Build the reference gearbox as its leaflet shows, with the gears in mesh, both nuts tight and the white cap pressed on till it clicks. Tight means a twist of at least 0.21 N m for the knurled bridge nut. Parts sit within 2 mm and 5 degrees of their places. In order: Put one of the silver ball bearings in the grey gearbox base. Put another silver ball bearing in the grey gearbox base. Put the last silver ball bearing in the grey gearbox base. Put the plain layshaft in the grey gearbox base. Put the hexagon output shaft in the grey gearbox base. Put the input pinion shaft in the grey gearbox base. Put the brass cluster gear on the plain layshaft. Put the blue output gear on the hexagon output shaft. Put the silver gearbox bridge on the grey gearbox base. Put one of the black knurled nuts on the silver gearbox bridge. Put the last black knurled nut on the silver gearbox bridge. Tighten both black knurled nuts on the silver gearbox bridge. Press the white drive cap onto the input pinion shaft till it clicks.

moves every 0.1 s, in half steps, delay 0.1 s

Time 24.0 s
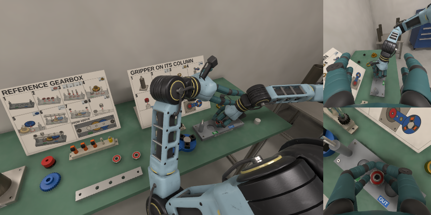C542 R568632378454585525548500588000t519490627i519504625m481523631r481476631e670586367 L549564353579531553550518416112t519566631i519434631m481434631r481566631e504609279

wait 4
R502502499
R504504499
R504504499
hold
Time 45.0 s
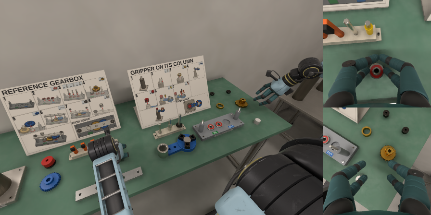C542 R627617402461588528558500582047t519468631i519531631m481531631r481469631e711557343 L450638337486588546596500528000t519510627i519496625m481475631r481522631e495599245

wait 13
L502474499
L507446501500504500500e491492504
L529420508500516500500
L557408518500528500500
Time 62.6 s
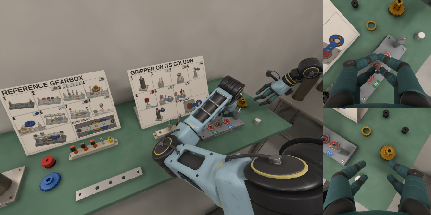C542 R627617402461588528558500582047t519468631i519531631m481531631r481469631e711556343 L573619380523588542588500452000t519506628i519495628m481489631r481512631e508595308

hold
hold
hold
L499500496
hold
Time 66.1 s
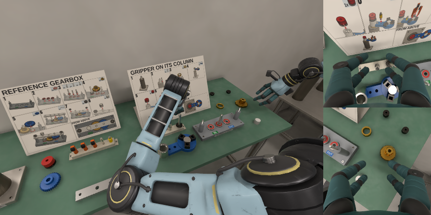C542 R627617402461588528558500582047t519468631i519531631m481531631r481469631e711556343 L508611374492588547598499519037t519526631i519473631m481473631r481527631e485588282

hold
hold
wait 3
L501512497499500503500t500495500i500505500m500504500r500496500
L504524499
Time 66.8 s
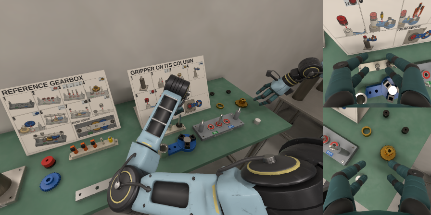C542 R627617402461588528558500582047t519468631i519531631m481531631r481469631e711556343 L508611374491588547598499520037t519526631i519473631m481473631r481527631e485588282

L504534499m500504500r500496500
L502536499t500497499i500504499m500503499r500497499
L501534497t500494498i500509498m500509498r500491498
L499532498t500495500i500505500m500504500r500496500
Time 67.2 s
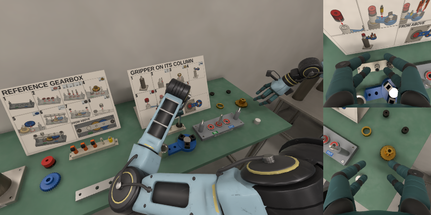C542 R627617402461588528558500582047t519468631i519531631m481531631r481469631e711556343 L509616374490588547598500520028t519521631i519478631m481477631r481523631e486590281

L499524496m500503501
L501514497t500497501i500502501m500502501r500498501
L501506497t500496501i500503501m500503501r500497501
Lt500495500i500504500m500504500
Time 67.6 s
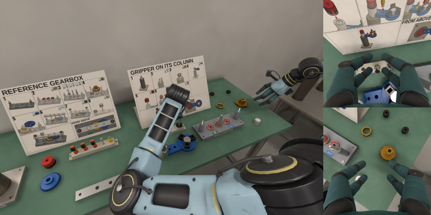C542 R627617402461588528558500582047t519468631i519531631m481531631r481469631e711556343 L508620374490588547598500520017t519516631i519483631m481482631r481518630e486591280

Lt500495500i500505500m500504500r500496500
Li500505500m500505500r500495500
hold
Lt500499500m500504500r500496500
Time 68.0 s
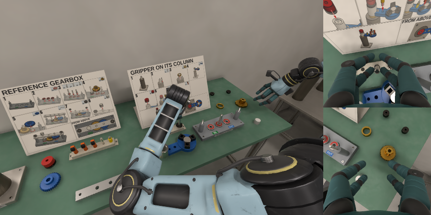C542 R627617402461588528558500582047t519468631i519531631m481531631r481469631e711556343 L509621374490588547598501520007t519511631i519488631m481486631r481514631e486591280

Lt500497499i500503499m500504499r500497499
L499496498t500494497i500508496m500509496r500491496
L499492498t500500501i500501500m500503500r500496500
L499484498t500502501i500498501m500503500
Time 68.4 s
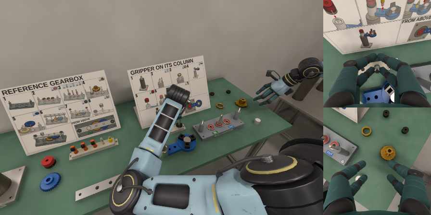C542 R627617402461588528558500582047t519468631i519531631m481531631r481469631e711556343 L509621374490588547598500520000t519507630i519493630m481488631r481512631e486591280

L499476498m500504500r500496500
L501470497r500495499
L501476497m500505498
Lm500506498r500494498
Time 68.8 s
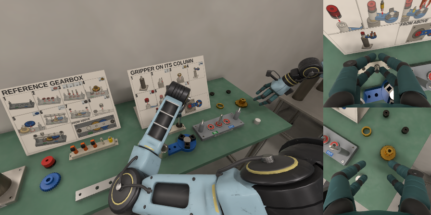C542 R627617402461588528558500582047t519468631i519531631m481531631r481469631e711556343 L509617374490588547598500520003t519510631i519491631m481488632r481512632e486590281

L499494498
Lm500507497r500493497
hold
Lr500492497
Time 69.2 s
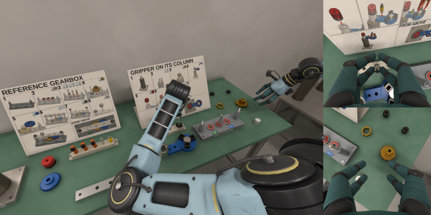C542 R627617402461588528558500582047t519468631i519531631m481531631r481469631e711556343 L509616374490588547598500520003t519510631i519490631m481488632r481512632e485589281

Lm500508497r500492497
Lr500491497
L499496498m500509496r500491496
L500478500
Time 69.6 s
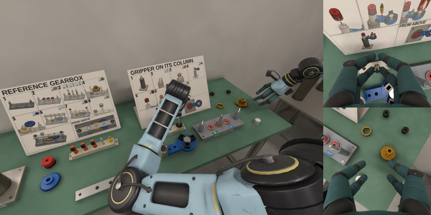C542 R627617402461588528558500582047t519468631i519531631m481531631r481469631e711556343 L509616374490588547598500520003t519510631i519490631m481488632r481512632e485589281

L501454504500502500500m500510496r500490496
L513434527502508499500
L525426557500514500500m500510496
L539432588500520500500m500511496r500489496e536486602
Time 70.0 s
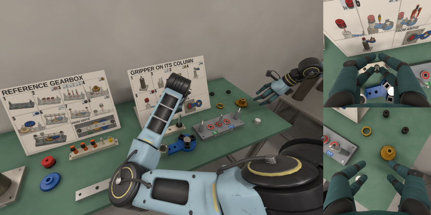C542 R627617402461588528558500582047t519468631i519531631m481531631r481469631e711556343 L509609377491588547598500518003t519510631i519490631m481488632r481512632e485588284

L551446607500522500500r500489495
L564462612502522499500m500511495r500488495
L576472610502522499500m500512495
L592480597503522501500r500488495
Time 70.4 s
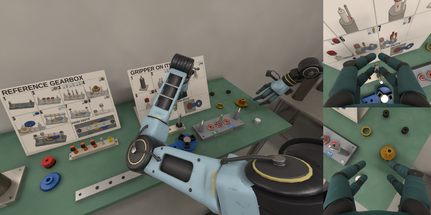C542 R627617402461588528558500582047t519468631i519531631m481531631r481469631e711556343 L516602392497588547600500507003t519510631i519490631m481488632r481511632e492585301

L607486578504522500500m500513495
L623494548504522500500r500487495
L632500518504522499500m500513494r500487494e559502545
L636504489502522499500m500514494e552514529
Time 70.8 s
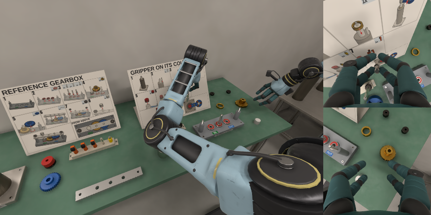C542 R627617402461588528558500582047t519468631i519531631m481531631r481469631e711556343 L536599406503588548600500494003t519510631i519490631m481488632r481511632e503581315

L633508466502522499500r500486494e543522517
L628512449502522499500e536524509
L624516438502522499500m500515494e531528503
L621520430501522497500m500515493r500485493
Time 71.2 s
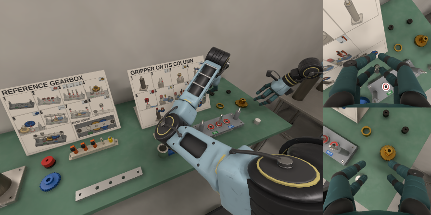C542 R627617402461588528558500582047t519468631i519531631m481531631r481469631e711556343 L557601401509587548598500482003t519510631i519490631m481489632r481511632e510583318

L617526425499522498500
L607536427499522498500
L595546432499522498500m500516493r500484493
L572552448499522498500
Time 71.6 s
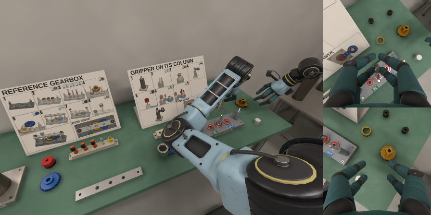C542 R627617402461588528558500582047t519468631i519531631m481531631r481469631e711556343 L576606390515587547595500470003t519510631i519490631m481489632r481511632e515588318

L546552464499520498500
L522540480m500517492r500483492e505522485
hold
hold
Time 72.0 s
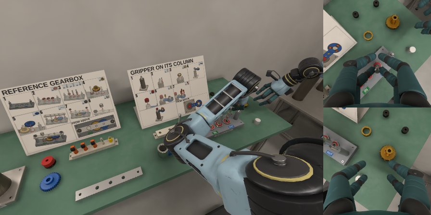C542 R627617402461588528558500582047t519468631i519531631m481531631r481469631e711556343 L584614384520587545592500461003t519510631i519490631m481489632r481511632e516592316

hold
Lm500518492r500482492
hold
Lm500518491
Lm500519491r500481491
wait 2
L499500498501500502500
L499504498m500520491r500480491
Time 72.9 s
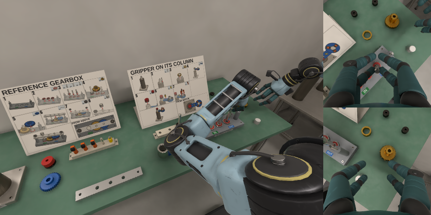C542 R627617402461588528558500582047t519468631i519531631m481531631r481469631e711556343 L584614384520587545592499460003t519510631i519490631m481489632r481511632e517593315

L501510497m500520490
L501514497r500480490
L499518498r500479490
L499518496m500521490
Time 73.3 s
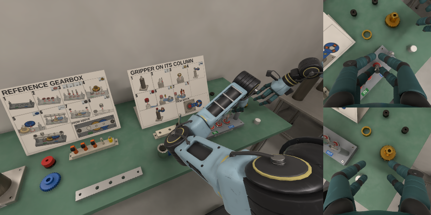C542 R627617402461588528558500582047t519468631i519531631m481531631r481469631e711556343 L584616384519587545592500460003t519510631i519490631m481489632r481511632e517594315

hold
L499506496
Lm500522489r500478489
hold
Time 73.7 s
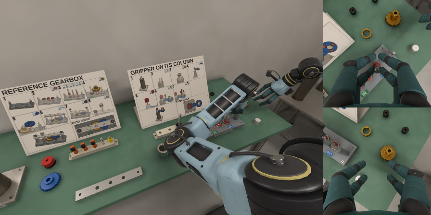C542 R627617402461588528558500582047t519468631i519531631m481531631r481469631e711556343 L584618384519587545592500460003t519510631i519490631m481489632r481511632e517594314

hold
L499500498t500510500i500490500m500511491r500489491
Lm500510492r500491492
L499500498t500509500i500491500m500508492r500492492
Lm500507494r500493494
Lm500505496r500495496
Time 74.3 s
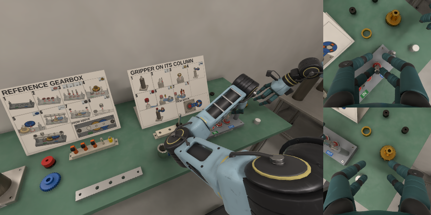C542 R627617402461588528558500582047t519468631i519531631m481531631r481469631e711556343 L584619384519587545592500460021t519519631i519482631m481489629r481512629e517594314

Lm500504497r500496497
Lm500502499r500497499
Lm500501500r500499500
Lm500500501r500500501
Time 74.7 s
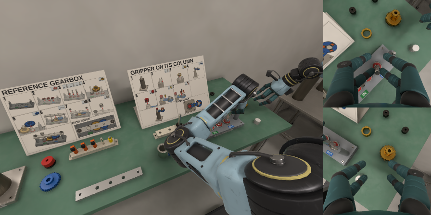C542 R627617402461588528558500582047t519468631i519531631m481531631r481469631e711556343 L584619384519587545592500460024t519520631i519480631m481488627r481513627e517594314

Lm500498501r500501501
Lt500503500i500497500m500494502r500505502
Lm500493502r500507502
Lm500492502r500508502
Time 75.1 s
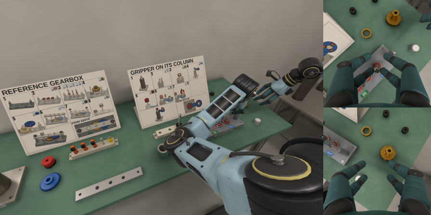C542 R627617402461588528558500582047t519468631i519531631m481531631r481469631e711556343 L584619384519587545592500460025t519521631i519480631m481486629r481514629e517594314

Lr500506502
Lm500496501r500504501
hold
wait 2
L492474497500498500500
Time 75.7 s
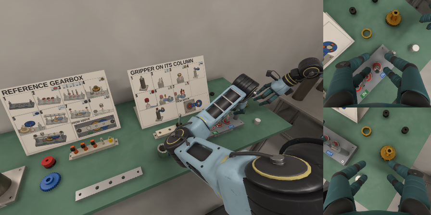C542 R627617402461588528558500582047t519468631i519531631m481531631r481469631e711556343 L584619384519587545592500460030t519523631i519477631m481477631r481522631e517594314

L481450495500496500500t500503500i500496500m500496500r500504500
L449430492500494500500
L415426491500492500500t500503500e453478491
L383438488500492500500e437484471
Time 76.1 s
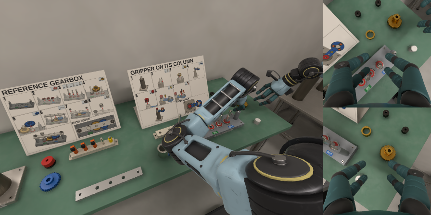C542 R627617402461588528558500582047t519468631i519531631m481531631r481469631e711556343 L580611384518587545593500462035t519526631i519474631m481474631r481525631e515592315

L365456485498492501500e426488456
L356474484498490501500e424490444
L351486484498490501500e425490435
L351494484498490501500
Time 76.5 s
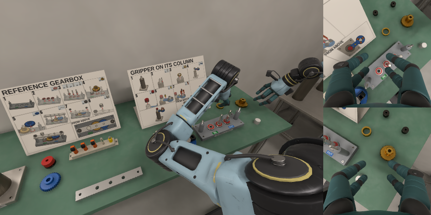C542 R627617402461588528558500582047t519468631i519531631m481531631r481469631e711556343 L559604382517587546594499467037t519527631i519473631m481474631r481526631e503590309

L351498484501490502500
L356506484501490502500
L365512485500490500500
L392520487498490501500
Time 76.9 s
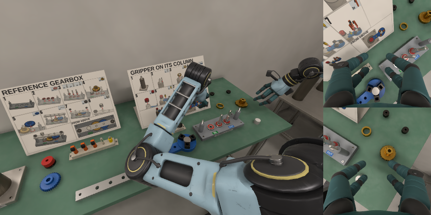C542 R627617402461588528558500582047t519468631i519531631m481531631r481469631e711556343 L535604380514587547596500472037t519527631i519473631m481473631r481526631e492588297

L421524491498490501500
L454520493
hold
L492504497
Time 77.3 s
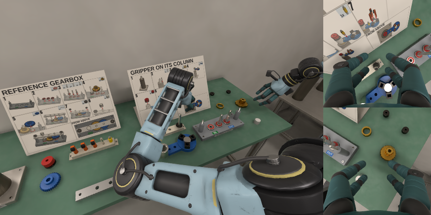C542 R627617402461588528558500582047t519468631i519531631m481531631r481469631e711556343 L522608379512588546597499477037t519527631i519473631m481473631r481526631e487587289

hold
hold
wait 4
L501512497t500495500i500505500m500505500r500495500
L504526499
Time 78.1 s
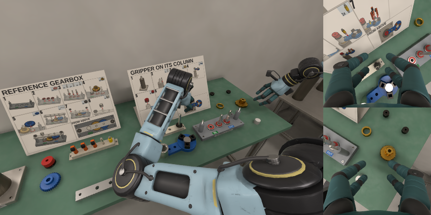C542 R627617402461588528558500582047t519468631i519531631m481531631r481469631e711556343 L522608379511588546597500477037t519527631i519473631m481474631r481526631e486587288

L504534499501500502500t500498500i500502500m500502500r500498500e508518493
L501536497t500495499i500507499m500506499r500494499
L501534497t500499500i500501500m500501500r500499500
L499532498t500495500i500505500m500504500r500495500
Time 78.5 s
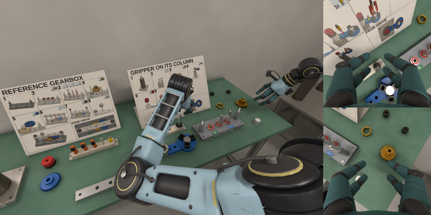C542 R627617402461588528558500582047t519468631i519531631m481531631r481469631e711556343 L522614379511588546597500477027t519521631i519479631m481479631r481521631e487589287

L499524498t500495500i500505500m500504500r500496500
L499516498t500495500r500496500
Lt500495500i500505500m500504500r500496500
Lt500495500i500505500m500504500r500496500
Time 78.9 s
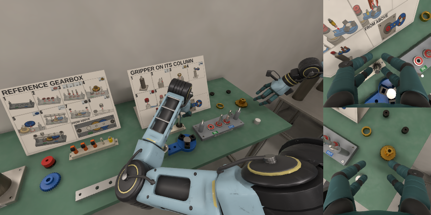C542 R627617402461588528558500582047t519468631i519531631m481531631r481469631e711556343 L522618379511588546597500477017t519516631i519484631m481483631r481517631e488590286

Lt500495500i500505500r500496500
Lt500496500i500505500m500504500r500496500
Lm500504500r500496500
Lr500496500
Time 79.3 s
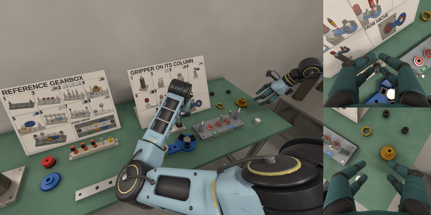C542 R627617402461588528558500582047t519468631i519531631m481531631r481469631e711556343 L522618379511588547597500477006t519510631i519489631m481486631r481513631e488591286

Lt500499500m500501500r500499500
L501496497t500496498i500506497m500505498r500494497
L501490497t500493497i500510495m500510496r500489495
L501484497t500501500i500499500m500504500r500497500
L499476498m500504500r500497500
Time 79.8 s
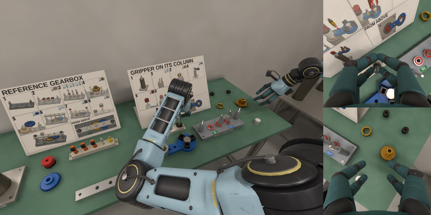C542 R627617402461588528558500582047t519468631i519531631m481531631r481469631e711556343 L522617379511588546597500477000t519507630i519494629m481488631r481511631e488590286

L499472496i500497502m500505500
L499476496r500495499
Lm500506499
Lr500494498
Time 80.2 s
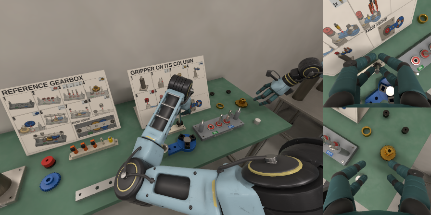C542 R627617402461588528558500582047t519468631i519531631m481531631r481469631e711556343 L522614379511588547597500477003t519510631i519491631m481488632r481513632e487589287

Lm500507498r500493498
hold
Lm500507497r500492498
Lm500508497
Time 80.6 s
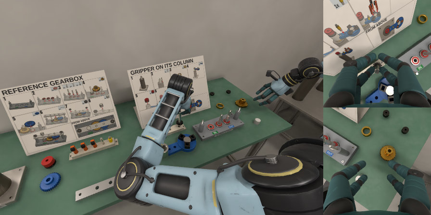C542 R627617402461588528558500582047t519468631i519531631m481531631r481469631e711556343 L522613379511588547597500477003t519510631i519490631m481488633r481512632e487589287

Lr500491497
Lm500508496
Lm500509496r500490496
L505490507500502500500
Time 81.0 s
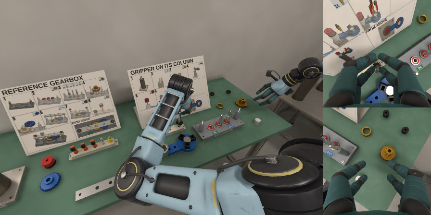C542 R627617402461588528558500582047t519468631i519531631m481531631r481469631e711556343 L522613379511588547597500477003t519510631i519490631m481488632r481512633e487589287

L513476523500504500500m500509496r500490495
L533466545m500510495r500489495
L558466565500504500500r500489495
L586472558500504500500m500511495r500489495
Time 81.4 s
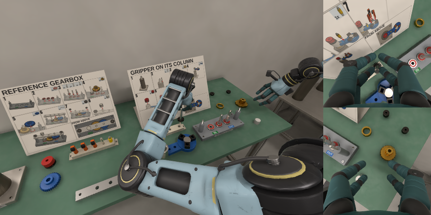C542 R627617402461588528558500582047t519468631i519531631m481531631r481469631e711556343 L525610384512588546597500475003t519510631i519490631m481488632r481512632e489588291

L608478532501506502500
L620486493m500512495r500488494e545512549
L621492458503504501500e539520527
L613502438502504499500e532526511
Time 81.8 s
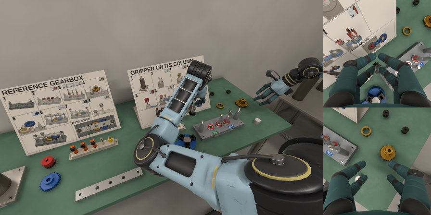C542 R627617402461588528558500582047t519468631i519531631m481531631r481469631e711556343 L542607389512588546596501473003t519510631i519491631m481488632r481511632e496588304

L603508429500506500500m500513495e527526504
L582516435r500487494
L560524450m500514494
L535524469500504500500
